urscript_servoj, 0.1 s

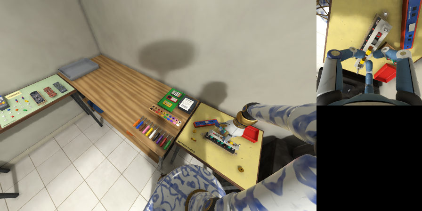R joints 11 18 18 118 -8 45 12, 447 31 899, 0 0 -100, 100 -2 0, 21, tips 0 -19 132, 16 9 132, -16 9 132. Torso joints 485. Base. Camera 2 196 1504, 51 38 -77, 59 -81 0
servoj([0.1997, 0.3143, 0.3195, 2.0645, -0.1350, 0.7805, 0.2169])
rq_move(217)
set_thumb([0.000, -0.019, 0.132])
set_index([0.016, 0.009, 0.132])
set_middle([-0.016, 0.009, 0.132])
set_torso([0.485])
set_base([0.000, 0.000, 0.0000])

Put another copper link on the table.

servoj([0.2065, 0.3494, 0.3024, 2.0625, -0.1564, 0.7450, 0.2087])
rq_move(216)
set_thumb([0.000, -0.018, 0.132])
set_base([0.000, 0.000, 0.0002])
